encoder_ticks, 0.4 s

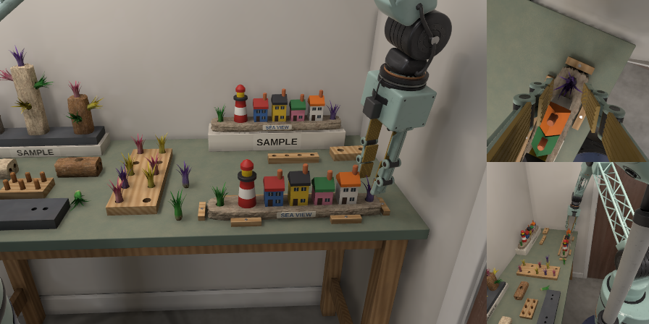R joints 22 49 93 16 38 -3, 844 -274 93, 9 14 -99, -52 -84 -17, 49. Torso joints 144. Base. Camera 55 -567 544, 67 58 -46, 66 -76 -1
2302,2602,3104,2226,2475,2017,49,144,0,0,2048

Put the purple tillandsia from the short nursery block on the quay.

2302,2604,3110,2235,2465,2007,48,144,0,0,2048
